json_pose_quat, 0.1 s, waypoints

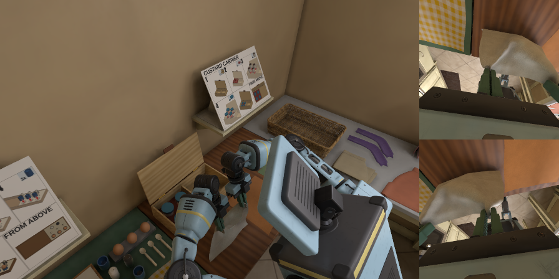R 427 5 224, -34 0 -94, 0 -100 0, 9. L 424 154 226, -34 0 -94, 1 -100 0, 2. Base. Camera 87 597 1141, 51 -57 -65, -74 -67 0
{"right": {"position": [0.427, 0.005, 0.224], "rotation": [0.001, -0.985, 0.000, 0.172], "gripper": 0.009}, "left": {"position": [0.424, 0.154, 0.226], "rotation": [0.001, 0.985, 0.003, -0.172], "gripper": 0.002}, "base": [0.000, 0.000, 0.000]}

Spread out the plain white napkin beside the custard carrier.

{"right": {"position": [0.447, 0.004, 0.203], "rotation": [-0.002, -0.985, 0.001, 0.174], "gripper": 0.005}, "left": {"position": [0.445, 0.155, 0.205], "rotation": [0.004, 0.985, 0.002, -0.173], "gripper": 0.000}}
